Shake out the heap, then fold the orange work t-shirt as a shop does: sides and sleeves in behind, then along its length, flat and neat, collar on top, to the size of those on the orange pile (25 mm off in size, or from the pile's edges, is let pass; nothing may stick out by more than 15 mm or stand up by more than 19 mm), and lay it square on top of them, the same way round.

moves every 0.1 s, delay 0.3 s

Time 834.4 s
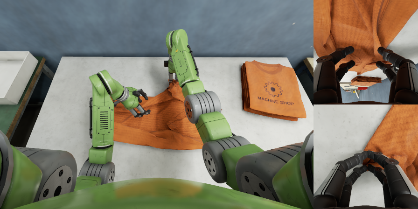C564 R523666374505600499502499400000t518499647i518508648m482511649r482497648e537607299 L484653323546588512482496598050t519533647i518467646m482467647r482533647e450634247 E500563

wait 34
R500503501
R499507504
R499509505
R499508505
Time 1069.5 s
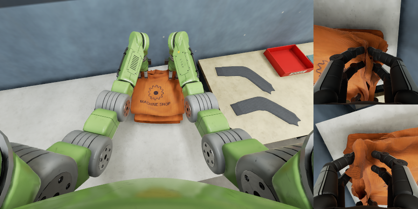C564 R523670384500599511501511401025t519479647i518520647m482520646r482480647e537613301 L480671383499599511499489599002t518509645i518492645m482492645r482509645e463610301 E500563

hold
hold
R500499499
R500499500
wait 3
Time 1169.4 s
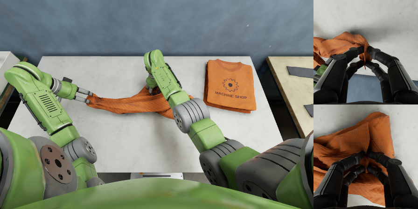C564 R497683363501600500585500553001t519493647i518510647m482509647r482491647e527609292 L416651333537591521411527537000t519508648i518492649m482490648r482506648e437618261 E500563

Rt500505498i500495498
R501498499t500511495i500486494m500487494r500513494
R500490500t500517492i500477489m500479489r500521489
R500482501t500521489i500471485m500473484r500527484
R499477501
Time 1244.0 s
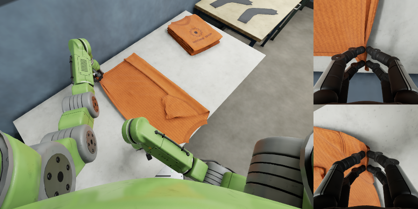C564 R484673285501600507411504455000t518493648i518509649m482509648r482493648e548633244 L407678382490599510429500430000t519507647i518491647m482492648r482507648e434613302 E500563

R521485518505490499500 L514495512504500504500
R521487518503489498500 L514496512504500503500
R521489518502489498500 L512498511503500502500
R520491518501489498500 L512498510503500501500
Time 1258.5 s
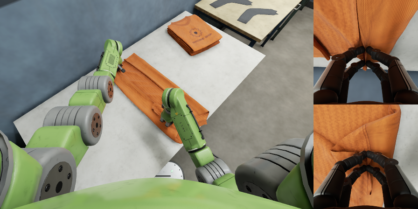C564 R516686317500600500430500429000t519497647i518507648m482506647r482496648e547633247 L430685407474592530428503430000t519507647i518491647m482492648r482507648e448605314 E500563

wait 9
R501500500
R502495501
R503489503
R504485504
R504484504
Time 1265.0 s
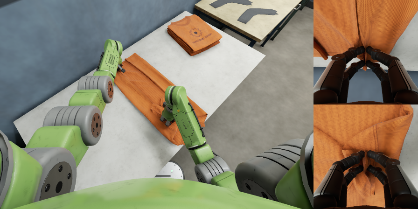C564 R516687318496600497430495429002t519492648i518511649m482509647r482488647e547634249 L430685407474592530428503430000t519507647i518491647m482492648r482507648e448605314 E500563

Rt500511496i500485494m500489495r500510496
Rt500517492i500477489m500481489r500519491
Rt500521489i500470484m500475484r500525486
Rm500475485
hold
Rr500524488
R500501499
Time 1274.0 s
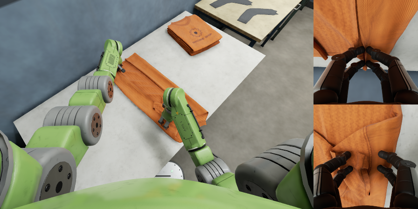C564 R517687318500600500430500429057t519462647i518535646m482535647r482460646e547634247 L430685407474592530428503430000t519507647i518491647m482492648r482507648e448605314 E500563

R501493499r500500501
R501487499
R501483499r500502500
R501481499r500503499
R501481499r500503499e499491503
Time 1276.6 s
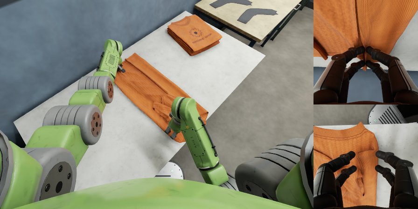C564 R524679302501600500429501430043t519470647i518529646m482530646r482470646e554630232 L430685407474592530428503430000t519507647i518491647m482492648r482507648e448605314 E500563

R502511496
R502509497
R502506497
R503504497
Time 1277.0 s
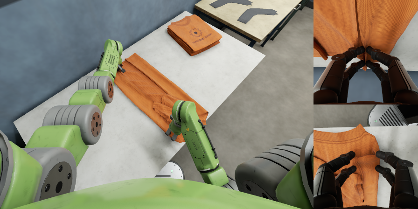C564 R525683301501600500429500430043t519470647i518529646m482530646r482470646e554631230 L430685407474592530428503430000t519507647i518491647m482492648r482507648e448605314 E500563

R503504496
R503504496
R502504497
hold
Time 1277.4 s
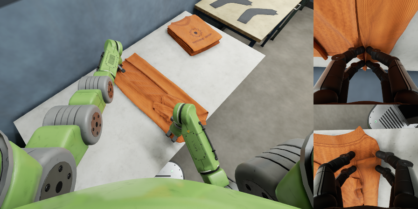C564 R526686300501600500429501430043t519470647i518529646m482530646r482470646e555632229 L430685407474592530428503430000t519507647i518491647m482492648r482507648e448605314 E500563

hold
Rm500500501
R500499499i500501501
R500493501
R500486503
R500482504
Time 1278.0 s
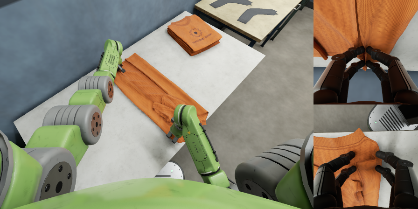C564 R527688299501600500429500430043t519470647i518529646m482530646r482470646e555632228 L430685407474592530428503430000t519507647i518491647m482492648r482507648e448605314 E500563

R499482505
R495482510
R492481516
R490481519
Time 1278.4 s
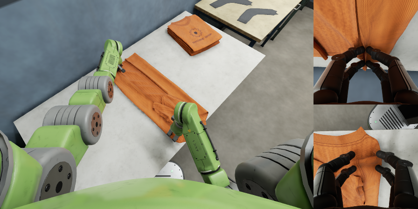C564 R527683300501600500429500430044t519470647i518530647m482530647r482470646e554631229 L430685407474592530428503430000t519507647i518491647m482492648r482507648e448605314 E500563

R490482519
R490482519
R491483518
R494488511
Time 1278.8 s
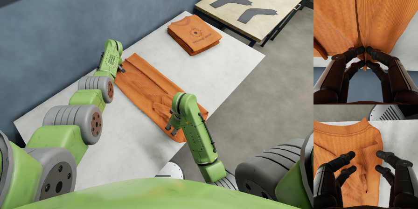C564 R524675306501600500429500430044t519470647i518530647m482530647r482470646e552629236 L430685407474592530428503430000t519507647i518491647m482492648r482507648e448605314 E500563

hold
R500499499
hold
R501501497t500503500i500496500m500496500r500502501
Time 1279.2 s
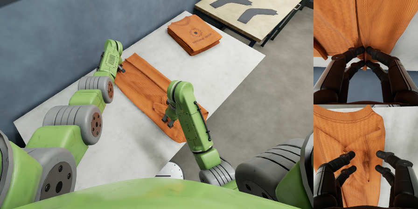C564 R520669313501600500429500430044t519470647i518530647m482530647r482470646e548627244 L430685407474592530428503430000t519507647i518491647m482492648r482507648e448605314 E500563

R504505487500502501500t500505500i500494500m500494500r500504501
R507510476500505501500t500505500r500505500
R509512469500507500500t500502499i500496499m500497499r500503499
R509513468500507500500t500507498i500490497m500490497r500510497
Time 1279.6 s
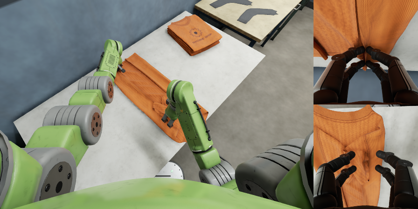C564 R520669313501600500429501430042t519471647i518529647m482529647r482470647e548627244 L430685407474592530428503430000t519507647i518491647m482492648r482507648e448605314 E500563

R509513468500506500500t500501500i500499500m500499500r500502500
R508513471500506500500t500499501m500502501
R506514480i500504501
R503516488
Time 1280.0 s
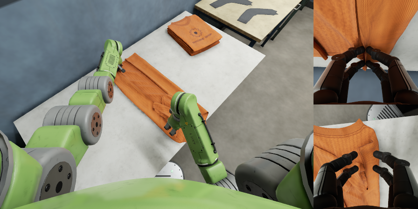C564 R523674302500600500423500436029t519477646i518522646m482522646r482476646e553629233 L430685407474592530428503430000t519507647i518491647m482492648r482507648e448605314 E500563

R502516493
R501515495
R501511496
R501507498
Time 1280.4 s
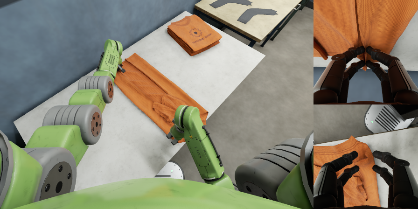C564 R526680294500600500420500440031t519476647i518523647m482523647r482476646e557631224 L430685407474592530428503430000t519507647i518491647m482492648r482507648e448605314 E500563

R500504499
R500504499
hold
hold
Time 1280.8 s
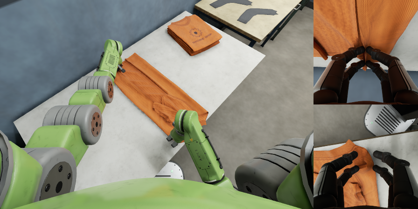C564 R526685292500600500420500440031t519476647i518524647m482524647r482476647e558632223 L430685407474592530428503430000t519507647i518491647m482492648r482507648e448605314 E500563

hold
Rt500505500i500495500m500495500r500505500
hold
Rt500505500i500495500m500494500r500505500
Rt500505500i500495500m500494500r500505500
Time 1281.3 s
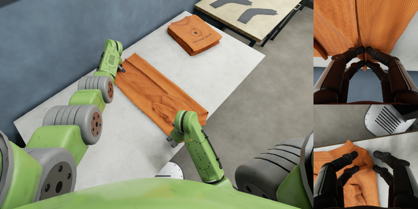C564 R526686292500600500420500440031t519476647i518524647m482524647r482476647e558632223 L430685407474592530428503430000t519507647i518491647m482492648r482507648e448605314 E500563

Rt500505500i500495500m500494500r500505500
Rt500505500i500495500m500494500r500505500
Rt500505500i500495500m500494500r500505500
Rt500505500i500495500m500494500r500505500
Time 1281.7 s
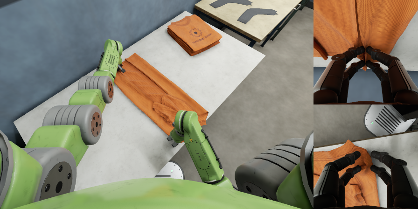C564 R526686292500600500420500440019t519483647i518518647m482517647r482482647e558632223 L430685407474592530428503430000t519507647i518491647m482492648r482507648e448605314 E500563

Rt500505500i500495500m500494500r500505500
Rt500505500i500495500m500494500r500505500
Rt500505500i500495500m500494500r500505500
Rt500505500i500495500m500493499r500506500
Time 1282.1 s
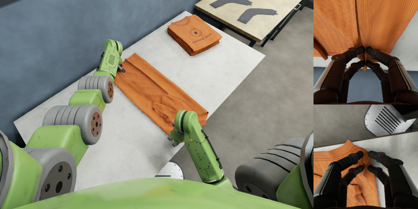C564 R526686292500600500420500440007t519489647i518512647m482510647r482488647e558632223 L430685407474592530428503430000t519507647i518491647m482492648r482507648e448605314 E500563

R500500499t500506500i500494500r500507499
Ri500493499m500493498r500509498
Rt500504498i500494497m500491496r500508497
Rt500510495i500485493m500483492r500516493
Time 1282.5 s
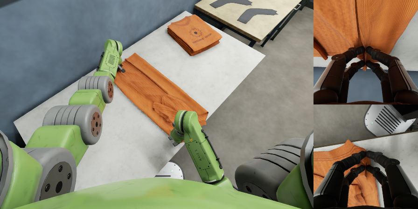C564 R526686292500600500420500440000t519494647i518508648m482507649r482490648e558632223 L430685407474592530428503430000t519507647i518491647m482492648r482507648e448605314 E500563

Rt500516492i500477488m500474487r500524488
Rt500519490i500472485m500469483r500529484
R499500499
hold
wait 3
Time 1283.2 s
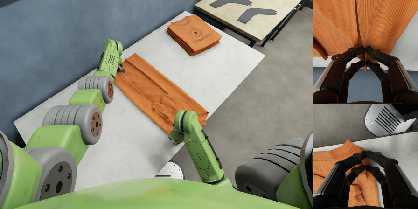C564 R526686292500600500420500440000t519497647i518507648m482507649r482491649e558632223 L430685407474592530428503430000t519507647i518491647m482492648r482507648e448605314 E500563

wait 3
R501499497 L501499498
R502499495 L501499497
R503500493 L502499496
R504500492 L502499495
R504500492 L502499496
R504500493 L502499497
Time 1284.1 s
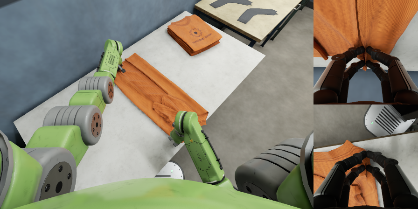C564 R526686291500600500420500440000t519497647i518507648m482507649r482491649e559632222 L430685407474592530428503430000t519507647i518491647m482492648r482507648e448606314 E500563

R504500493 L502500496
R504500493 L502500496
R503500494 L502499497
hold
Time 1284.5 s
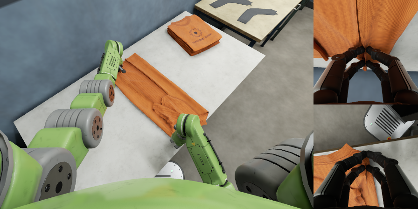C564 R528686289500600500420500440000t519497647i518507648m482507649r482491649e560631219 L431685406474592530428503430000t519507647i518491647m482492648r482507648e448608312 E500563

hold
hold
hold
hold
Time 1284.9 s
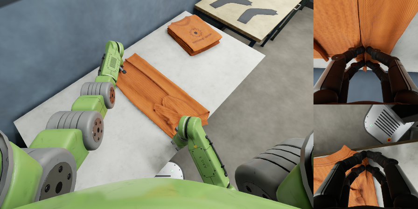C564 R529686287500600500420500440000t519497647i518507648m482507649r482491649e561630217 L431685405474592530428503430000t519507647i518491647m482492648r482507648e449609311 E500563

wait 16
Rt500514491i500477487m500475485r500525486 Lt500486492i500522488m500523487r500476486
Rt500501496i500493494m500491493r500509493 Lt500498497i500508495m500508494r500491494
R500499498t500487499i500509498m500509497r500493497 L501499500t500510500i500492499m500492498r500508498
Rt500484500i500515500m500514499r500488499 Lt500513500i500487500m500488499r500514499
Ri500514501m500516500r500486500 Lt500513501i500486501m500486501r500516500
Rm500509501r500491501 L500499498t500506500i500492500m500492500r500509500
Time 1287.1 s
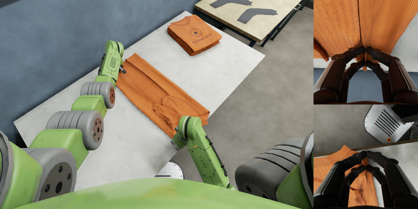C564 R529686287500600500420500440000t519495647i518506647m482507648r482491648e561630217 L431685405474592530428503430000t519508646i518492647m482491647r482507648e449609311 E500563

Rm500503500r500497500 Lt500501500i500497500m500497500r500503500
hold
hold
hold
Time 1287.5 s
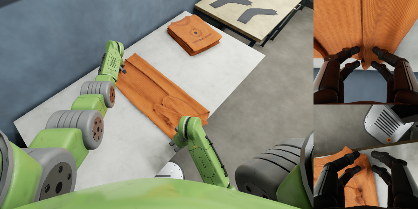C564 R529686287500600500420500440024t519480647i518520647m482521647r482479646e561630217 L432685405474592530428503430026t519522646i518479647m482479646r482521646e449609311 E500563

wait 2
L500498499
R500499499
hold
R499499499
R499498499 L501497499
R500497499 L501495499
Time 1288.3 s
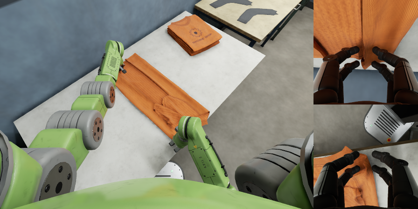C564 R529686287500600500420500440026t519479647i518521647m482521647r482479646e561630217 L432685405474592530428503430027t519521646i518479646m482479646r482522646e449609311 E500563

R500494500 L502492500
R499490500 L503488500
R499487502 L503484499
R500486503t500499500 L503481495t500501500i500499500m500499500r500501500
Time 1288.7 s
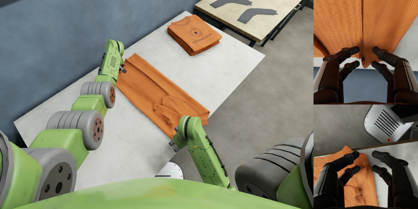C564 R529685287500600500420500440026t519479647i518521647m482521647r482479646e561630217 L432684405474592530428503430027t519521646i518479647m482479646r482522646e449609311 E500563

R500486506500499500500t500494500i500506500m500506500r500494500 L502481488499502499500t500507500i500494500m500494500r500506500
R500488508500497500500t500493500i500507500m500507500r500493500 L500480480497506498500t500509500i500492500m500492500r500508500
R500489511500496500500 L498480473496508498500i500493500m500493500r500507500
R500490512500495499500 L497480468496509497500
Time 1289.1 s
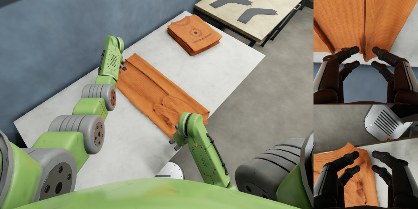C564 R528680288500600500420500440027t519479647i518521647m482522647r482478646e560629218 L433677404475592530428503431028t519522646i518478647m482478646r482522646e449610309 E500563

R500491514500495500500 L495480465496509497500
R500492514500495500500 L495480464495509497500
R501492513500496500500 L496480464495509497500
R501491513501495499500 L496481464495509497500
